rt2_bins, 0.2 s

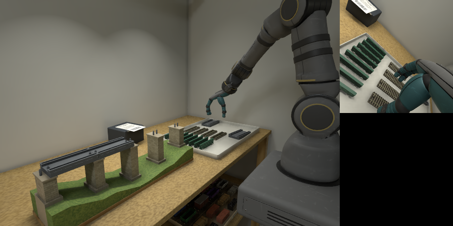R 434 -181 970, -2 1 -100, 99 -11 -2, 64, tips 12 1 104, 18 77 105, 3 78 105. Base. Camera 6 622 1181, 64 -74 -23, -76 -65 -1

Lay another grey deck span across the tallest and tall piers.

0 106 100 111 129 129 126 52 128 128 128 128 128 128 128 128 128 128 128 128
